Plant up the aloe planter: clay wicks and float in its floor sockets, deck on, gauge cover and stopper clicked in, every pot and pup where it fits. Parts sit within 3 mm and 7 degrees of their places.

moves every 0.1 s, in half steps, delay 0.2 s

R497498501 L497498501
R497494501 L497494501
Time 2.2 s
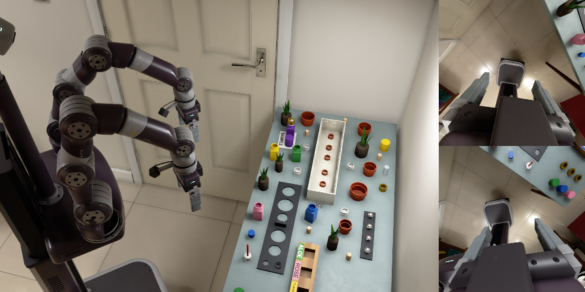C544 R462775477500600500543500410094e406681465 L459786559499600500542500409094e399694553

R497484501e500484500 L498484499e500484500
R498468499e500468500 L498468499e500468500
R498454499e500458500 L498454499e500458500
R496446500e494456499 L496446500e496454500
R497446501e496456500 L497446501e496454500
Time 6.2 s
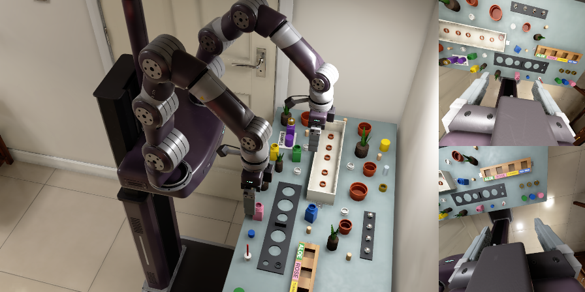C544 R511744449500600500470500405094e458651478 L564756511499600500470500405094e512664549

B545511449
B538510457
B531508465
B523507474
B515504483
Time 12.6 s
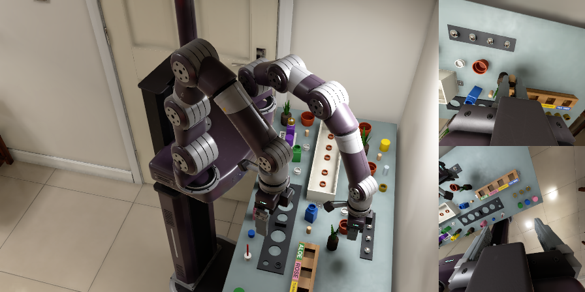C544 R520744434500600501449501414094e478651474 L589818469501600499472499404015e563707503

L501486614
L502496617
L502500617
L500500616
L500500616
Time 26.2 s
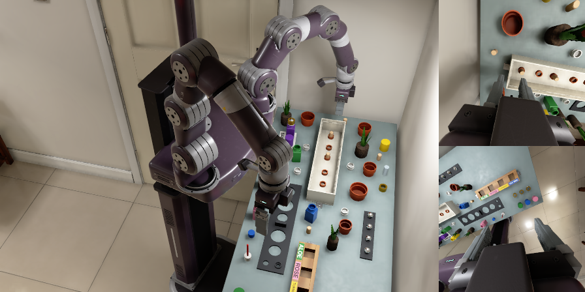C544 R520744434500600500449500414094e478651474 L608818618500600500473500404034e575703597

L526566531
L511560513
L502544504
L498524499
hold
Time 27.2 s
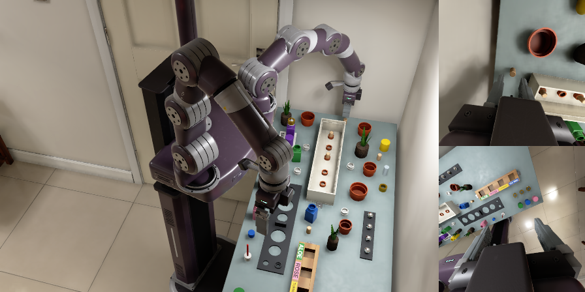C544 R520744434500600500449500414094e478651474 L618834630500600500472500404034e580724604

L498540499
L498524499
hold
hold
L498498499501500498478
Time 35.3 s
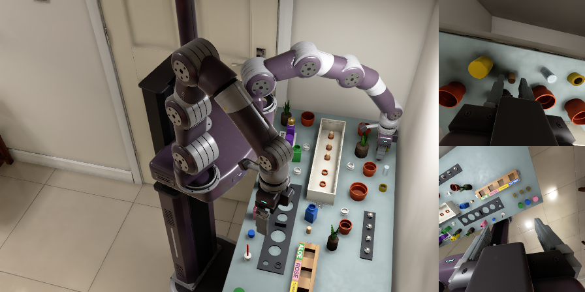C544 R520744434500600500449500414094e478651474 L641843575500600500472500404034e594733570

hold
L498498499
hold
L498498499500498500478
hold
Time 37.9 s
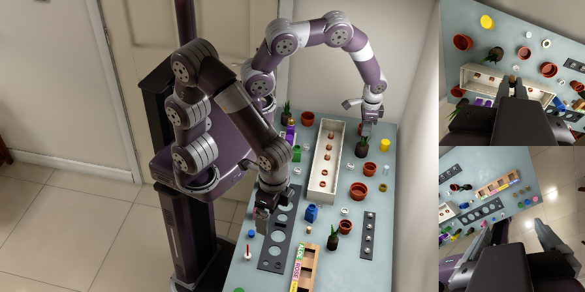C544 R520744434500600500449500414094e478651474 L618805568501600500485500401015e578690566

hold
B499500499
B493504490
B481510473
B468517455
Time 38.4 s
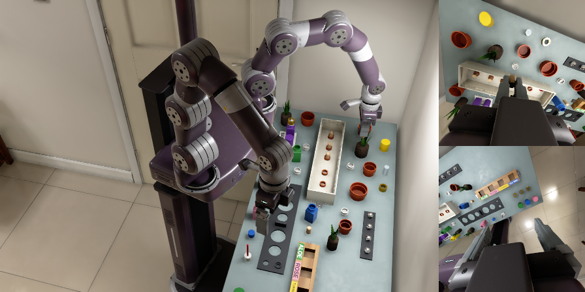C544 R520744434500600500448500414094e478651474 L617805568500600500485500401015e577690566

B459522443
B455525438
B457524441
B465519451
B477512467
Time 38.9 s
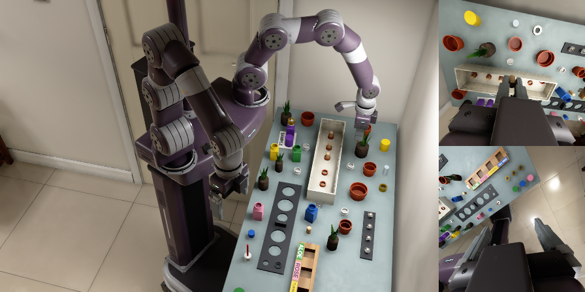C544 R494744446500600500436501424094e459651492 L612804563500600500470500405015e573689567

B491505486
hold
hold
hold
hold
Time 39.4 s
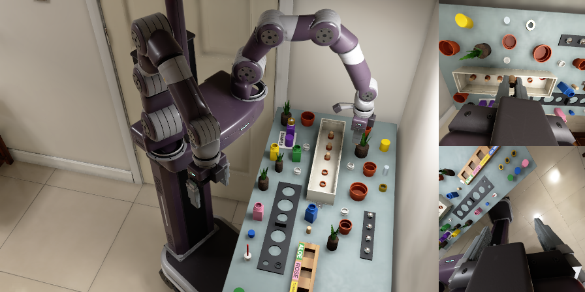C544 R481744455500600500428500430094e451651504 L610805559500600500460500408015e570690567

hold
hold
hold
hold
hold
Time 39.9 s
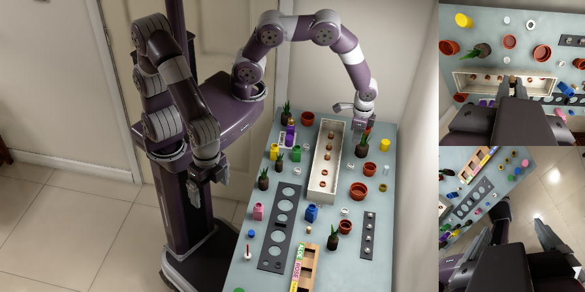C544 R481744455500600500428500430094e450651504 L610805560500600500460500408015e570690567

L493500500
L469510501500496500500
L440522500500492500500
L418536498500490500500
L407552497500488500500
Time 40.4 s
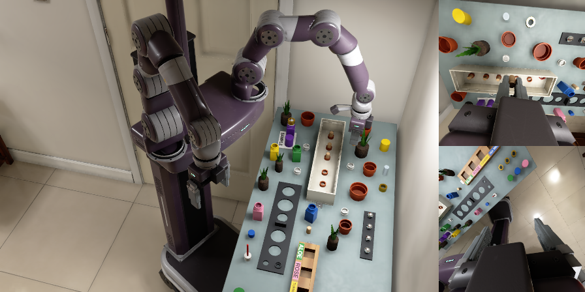C544 R481744455500600500428500430094e451651504 L606807559500600500462500407015e570690567

L413570498500488500500
L429584498500488500500
L457596498
L482598499
Re501500498 L495580501e516576496
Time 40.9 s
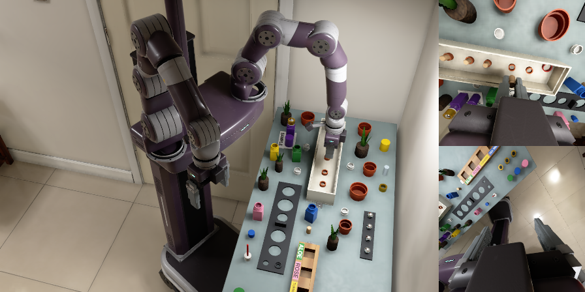C544 R481744455500600500428500430094e451651504 L586824558500600501472500404015e568697563

Re503500499 L499554502e502554501
L500526500
hold
hold
hold
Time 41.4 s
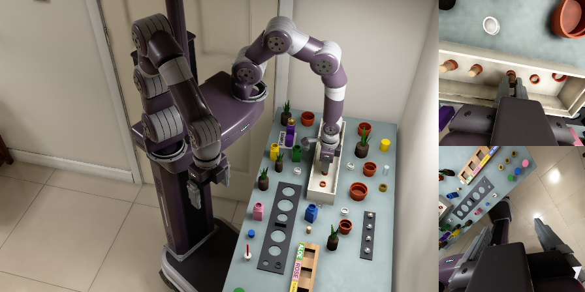C544 R481744455500600500428500430094e451651504 L584840558500600500472500404015e572714562

L501498503
L501500505
L501500505
L501502503
L499506502
L499508502
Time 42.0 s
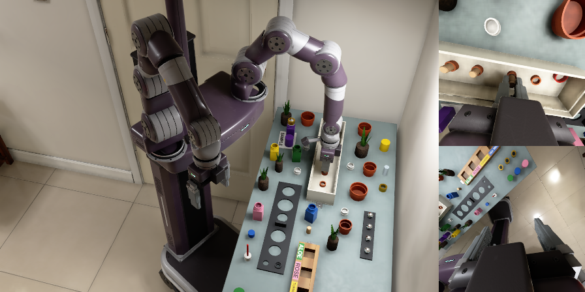C544 R481744455500600500428500430094e451651504 L585840559500600500472500404015e572714562

L499508502
L500508500
L500508500
L500508500
L499508502498500499512
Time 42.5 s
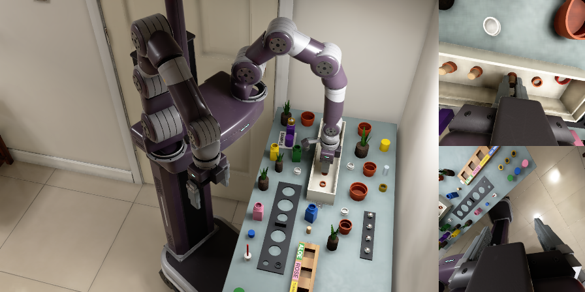C544 R481744455500600500428500430094e451651504 L585843559500600500472500404015e573716562

Le493506500
Re502500501 L497500501500500500500e492504502
hold
hold
hold
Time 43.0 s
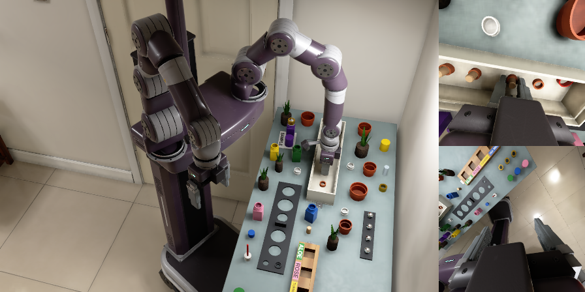C544 R481744455500600500428500430094e451651504 L585844559500600500472500404027e573718562

hold
L499470502
L497438501
L497412498
L493404492500500500507
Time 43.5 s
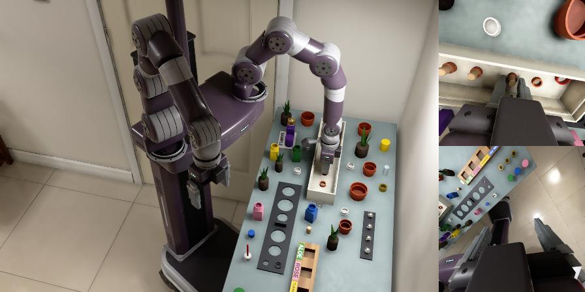C544 R481744455500600500428500430094e451651504 L585840559500600500472500404027e572716563

L485414466
L473432438
L465456413
L460474398
L458488390
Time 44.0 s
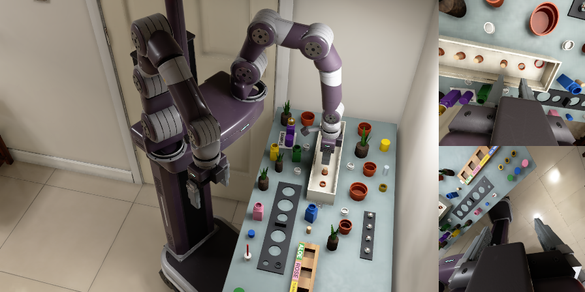C544 R481744455500600500428500430094e451651504 L582820550501600500472501404034e563696559

L456494389
L455498390
L457498391
L455500390
L456504389
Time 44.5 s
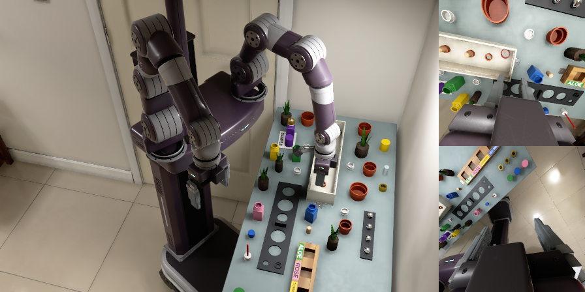C544 R481744455500600500428500430094e451651504 L572818522501600501472502404034e553695542

L457514391
L461528401496500502500
L471546427
L481560457
L489558482
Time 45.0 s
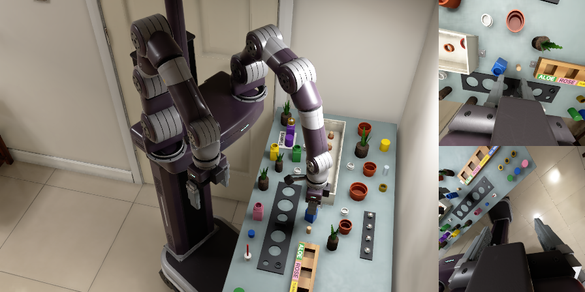C544 R481744455500600500428500430094e451651504 L562822495500600501472501404034e545702526

L496548495
L500528500
hold
L499500502
hold
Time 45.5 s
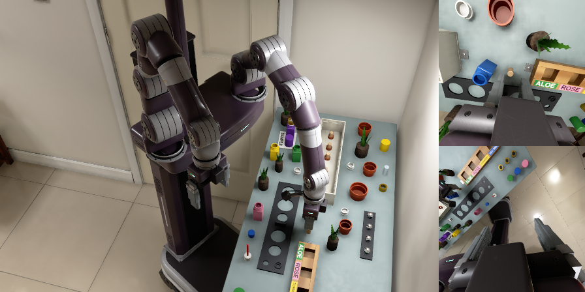C544 R481744455500600500428500430094e450651504 L560834491500600500472500404034e545714520

hold
hold
hold
L500498504
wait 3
L500524504
L501550505
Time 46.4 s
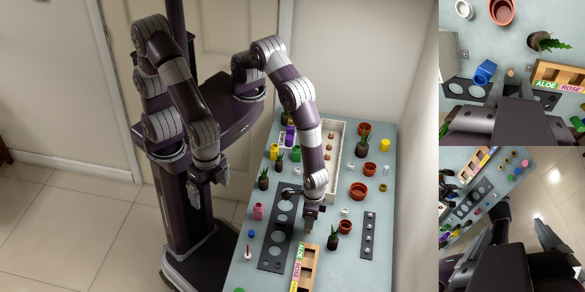C544 R481744455500600500428500430094e451651504 L560834492500600500472500404034e545714520

L501554505
L502542504498498499500
L500524504
L498510503
hold
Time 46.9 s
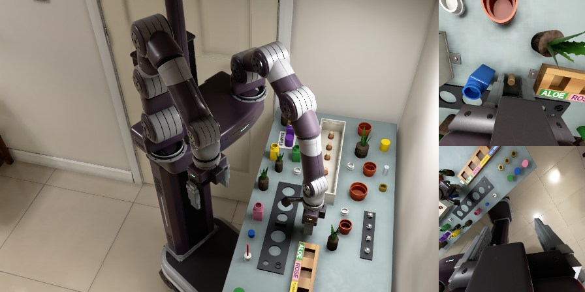C544 R481744455500600500428500430094e451651504 L560844492500600500472500404034e546723519

hold
L499498502500500500478
hold
hold
hold
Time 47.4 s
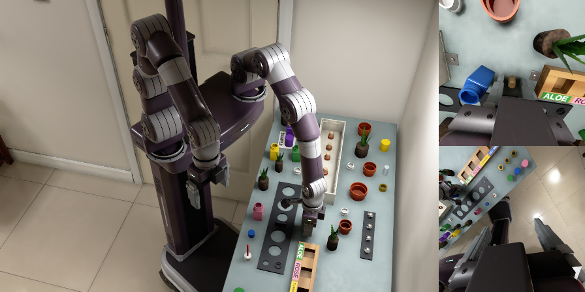C544 R481744455500600500428500430094e450651504 L560845492500600499473500404034e546724519

hold
hold
L501468503
L501436503
L499408502
L498396503
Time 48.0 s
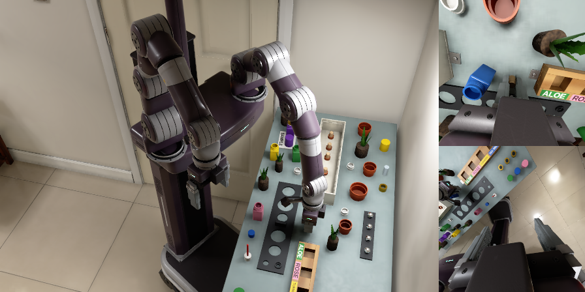C544 R481744455500600501428500430094e450651504 L560843492500600499473499404015e546722519

L502402508
L508420523
L519442551
L532458581
L539474599
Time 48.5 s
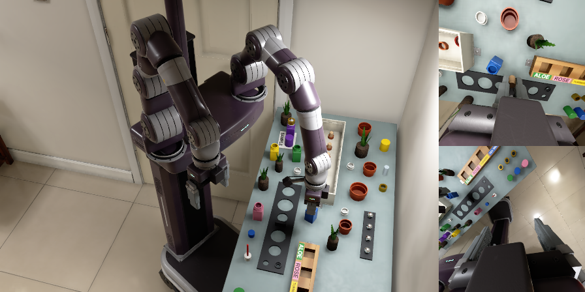C544 R481744455500600501428501430094e451651504 L561819495500600499473499404015e544702525

L541486609
L541496612503500499500
Re501500498 L542500610e530492564
L542510610
L542520607
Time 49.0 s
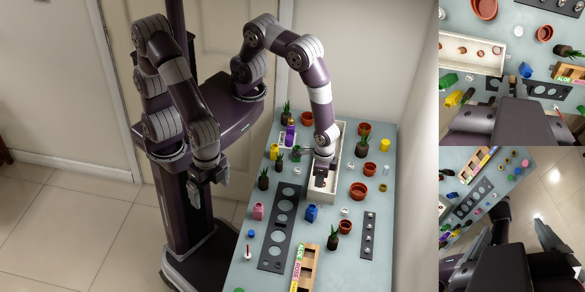C544 R481744455500600501428501430094e451651504 L571814521500600499473499404015e551693539

L536540593
L527562573
L514582543
L506590517
L501578505
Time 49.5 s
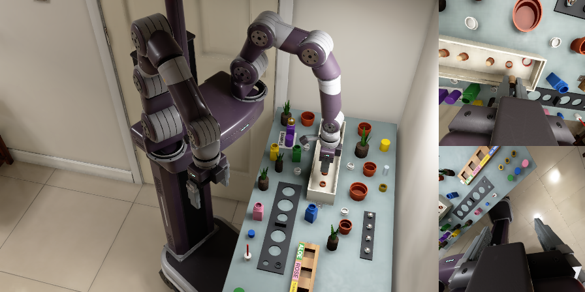C544 R481744455500600500428500430094e451651504 L580825543499600499473499404015e561698553

L499556502
L497528501
hold
L499500502
hold
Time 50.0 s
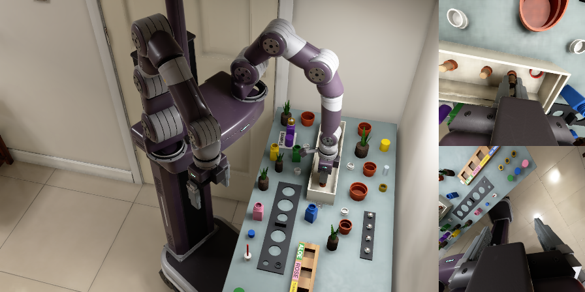C544 R481744455500600500428500430094e451651504 L581840544500600500473500404015e567714551

hold
hold
L499500502
L499504502
L499506502
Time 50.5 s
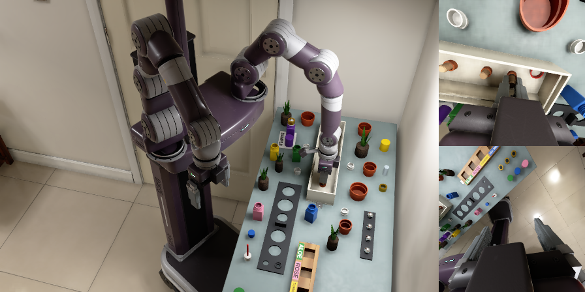C544 R481744455500600500428500430094e451651504 L581840545500600500473500404015e567714551

L500506500
L499508502
L497508501
L499508502
L500508500
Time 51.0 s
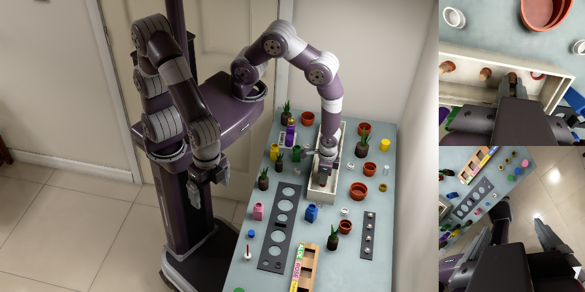C544 R481744455500600500428500430094e451651504 L581842545500600500473500404015e568716551

L499508502500500500512
hold
L499500502
hold
hold
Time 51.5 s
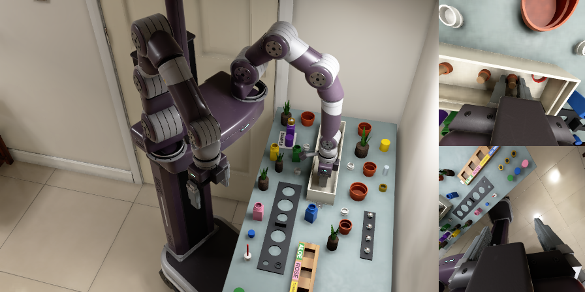C544 R481744455500600500428500430094e451651504 L581844545500600500473500404027e568718551

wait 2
R482518492 L497468501
R465542480 L497438501
R450562471 L497412498
R441574463 L488404493
R435580460 L471414474500500500500
R435580460 L451434453
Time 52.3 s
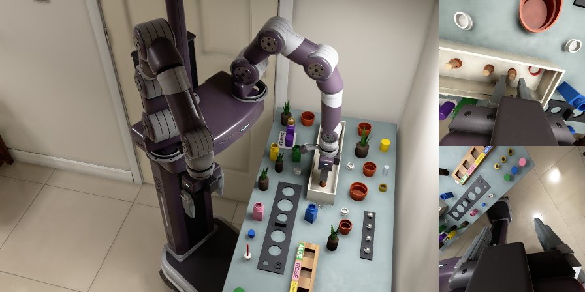C544 R476752451500600501428501430094e452652499 L581834545500600500473500404027e566708552

R435580460 L433456433
R436580458 L421474424
R438580459 L416488418
R441576463 L414494417
R448564470 L414498417
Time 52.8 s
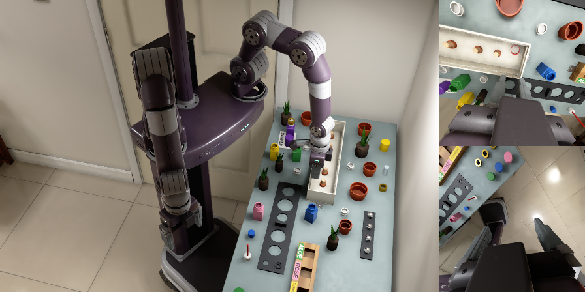C544 R460773440501600501428501431094e452659479 L568818531501600500473500404027e552694545

R461548480 L416498418
R478524490 L416498418
R492506498 L416500418
L417500417
L416500418
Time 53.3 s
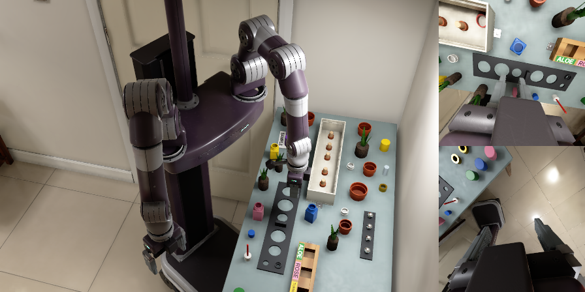C544 R449788433501600501428501431094e447669464 L547818510501600501473501404027e536694530

L416498418
L416498418
L416500418
L416502418
L419510420
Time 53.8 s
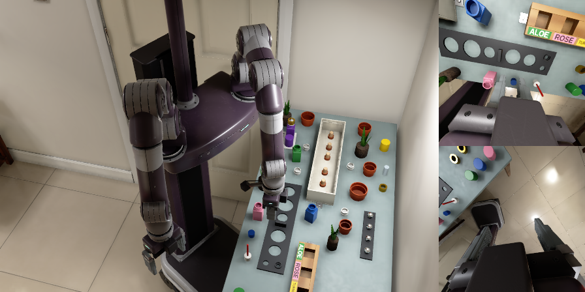C544 R449788432500600500428500430094e447669464 L526818488501600501473501404027e521698520

L426518429
L446526450
L469528470
L486520487
hold
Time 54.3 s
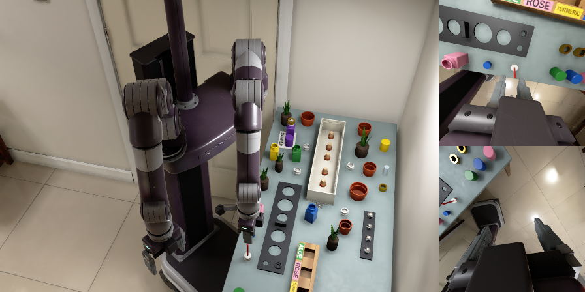C544 R449788432500600500428500430094e447669464 L507822469501600501473501404027e509708511

hold
hold
hold
hold
hold
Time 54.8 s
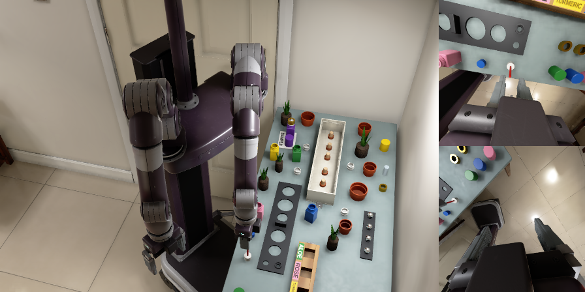C544 R449788433500600500428500430094e447669464 L505824467501600500473500404027e508711510

R501496505
hold
hold
hold
L503516506
L506536510499502502500
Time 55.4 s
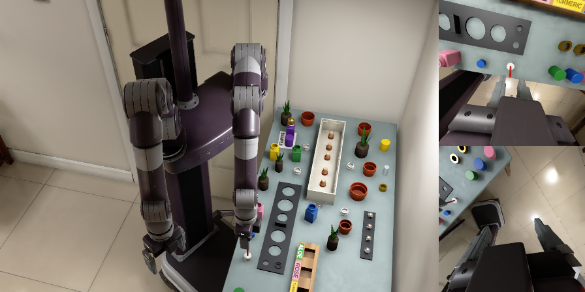C544 R449788433500600500428500430094e447669465 L505824467501600500473500404027e508711510

L504550509
L501552505
L500544504
L499532502
L500516500
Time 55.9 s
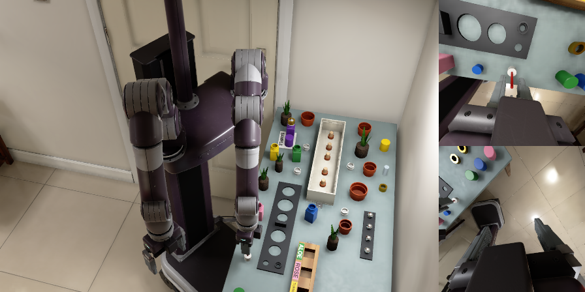C544 R449788433500600500428500430094e447669465 L506835468500600500472500404027e509719508

hold
L501498503
L501498503500500500473
hold
hold
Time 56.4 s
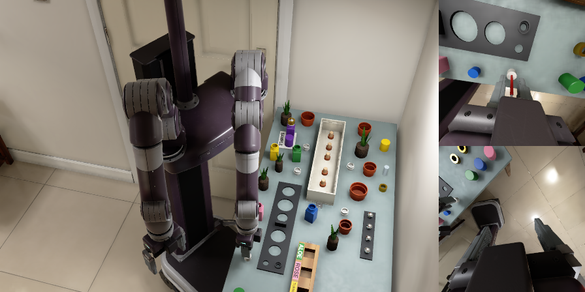C544 R449788433500600500428500430094e447669465 L506839468500600500472500404026e509723508

hold
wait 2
L500470504e500482512
Re498500499 L500438504e500452516
L499408502
L503394506
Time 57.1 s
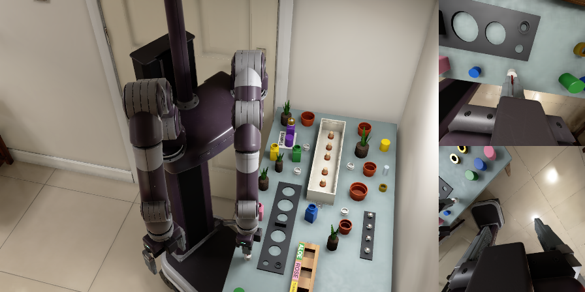C544 R449788433500600500428500430094e447669465 L506837468500600500472500404005e509722509

L518396520
L539414537
L564438553
L581460568
L588478575
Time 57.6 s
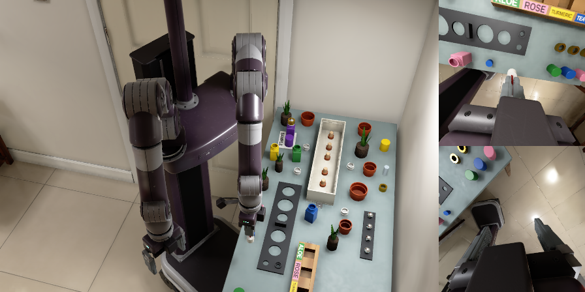C544 R449788433500600500428500430094e447669465 L510813471500600499472499404005e511700516

L590490576
L592496577
L591500578
L591500578
L594500578
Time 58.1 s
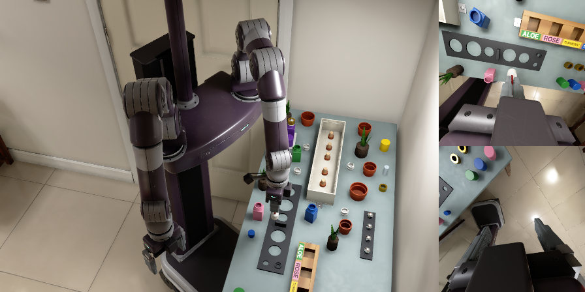C544 R449788433500600500428500430094e447669465 L532807489499600499472499404005e525690526

L594498578
L591498578
L591500578
L591502578
L591510578
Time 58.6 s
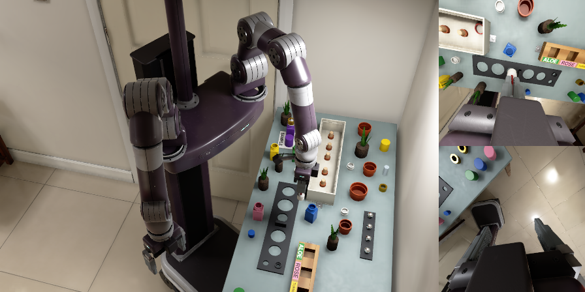C544 R449788433500600500428500430094e447669465 L555807508499600499472499404005e539687536

L588520575
L576542565
L560562551502500497500
L535582532
L513590514
